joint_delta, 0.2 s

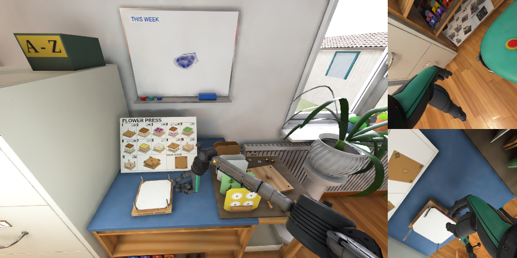R joints 55 17 -59 68 -109 74 -56, 534 46 867, -4 89 -45, 5 -44 -89, 16, tips 15 31 124, 24 61 125, 6 62 125, -10 40 60, -22 40 53. L joints -15 39 -54 57 -44 -21 100, 50 374 457, -34 19 -92, -94 -2 34, 96, tips 15 12 123, 21 -106 124, 4 -106 125, -13 -107 122, -28 -104 102. Torso joints 311. Base. Head -3 26. Camera 119 -5 1393, 87 -5 -50, -6 -100 0

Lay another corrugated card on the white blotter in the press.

R536541503534508545463501t500500500i500501501m500501500r500500501l501499505 Lt500500500 B500500500
